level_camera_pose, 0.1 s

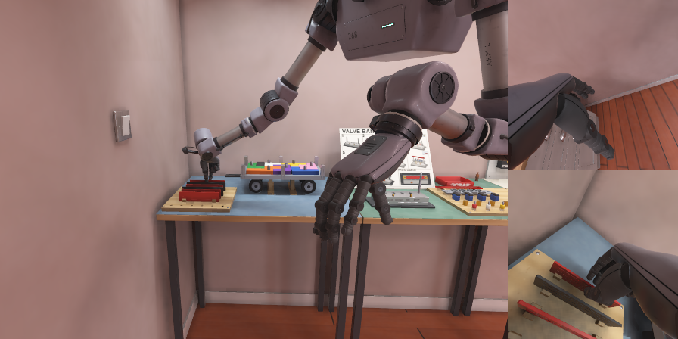R -213 370 1296, 0 100 0, 5 0 100, 13, tips 15 33 124, 22 61 125, 5 61 125, -11 40 66, -27 37 59. L 154 193 425, 4 100 -8, 95 -2 32, 96, tips 15 12 123, 26 -105 124, 5 -106 125, -16 -106 122, -40 -102 103. Base. Camera 415, 0 24 97, 100 0 0
R447593574500600500505500600013t500500500i500500500m500500500r500500500l500500500 L539548356504600492595498532096t500500500i500500500m500500500r500500500l500500500 B500500500

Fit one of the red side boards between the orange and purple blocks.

R447595574500600500505500600013i500499500
